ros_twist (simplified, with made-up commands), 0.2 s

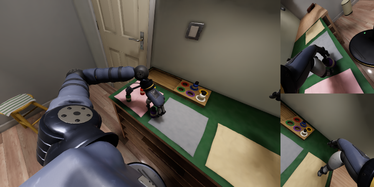R 520 -150 256, 0 0 -100, 100 10 0, 96, tips 15 -12 123, 21 106 124, 4 106 125, -13 107 122, -28 104 102. L 377 196 49, 0 0 -100, -3 100 0, 48, tips 14 -15 124, 24 -79 126, 6 -78 125, -10 -40 66, -22 -39 60. Base. Camera 110 54 489, 52 47 -72, 67 -74 0

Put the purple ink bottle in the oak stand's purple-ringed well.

right_twist: {linear: {x: 0.000, y: 0.000, z: 0.000}, angular: {x: 0.00, y: 0.00, z: 0.00}}
right_gripper: {position: 0.096}
right_thumb: {thumb_x: 0.000, thumb_y: 0.000, thumb_z: 0.000}
right_index: {index_x: 0.000, index_y: 0.000, index_z: 0.000}
right_middle: {middle_x: 0.000, middle_y: 0.000, middle_z: 0.000}
right_ring: {ring_x: 0.000, ring_y: 0.000, ring_z: 0.000}
right_little: {little_x: 0.000, little_y: 0.000, little_z: 0.000}
left_twist: {linear: {x: 0.000, y: 0.001, z: -0.011}, angular: {x: 0.00, y: 0.00, z: 0.00}}
left_gripper: {position: 0.048}
left_thumb: {thumb_x: 0.000, thumb_y: 0.000, thumb_z: 0.000}
left_index: {index_x: 0.000, index_y: 0.000, index_z: 0.000}
left_middle: {middle_x: 0.000, middle_y: 0.000, middle_z: 0.000}
left_ring: {ring_x: 0.000, ring_y: 0.000, ring_z: 0.000}
left_little: {little_x: 0.000, little_y: 0.000, little_z: 0.000}
cmd_vel: {linear: {x: 0.000, y: 0.000}, angular: {z: 0.00}}
